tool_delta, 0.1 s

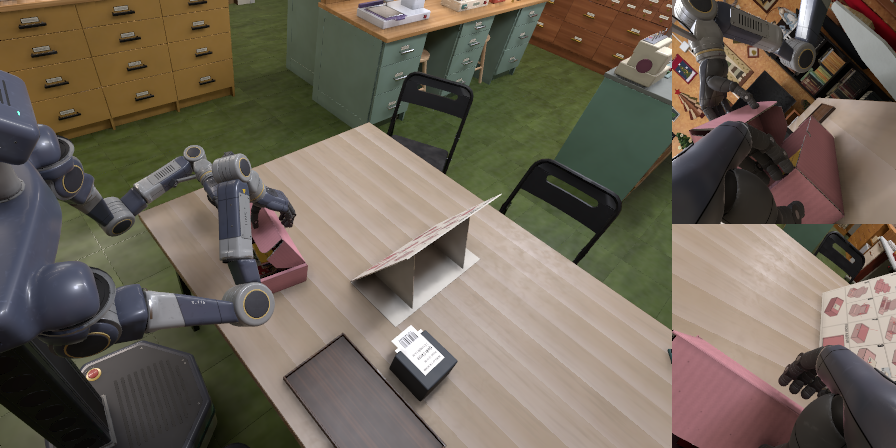R -92 804 777, -7 100 -4, 87 8 49, 62, tips 15 7 124, 21 84 126, 4 84 125, -12 84 122, -28 87 109. L -231 915 878, 48 75 -46, -38 65 66, 30, tips 15 -24 124, 21 -69 125, 4 -69 125, -12 -70 122, -28 -72 109. Base. Camera 992, 8 71 70, 99 -11 0

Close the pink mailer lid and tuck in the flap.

R500500518501500500496t500504500i500500499m500500500r500499500l500498500 L501503504498501500497t500500500i499502500m500504499r500501500l500500500 B500500500
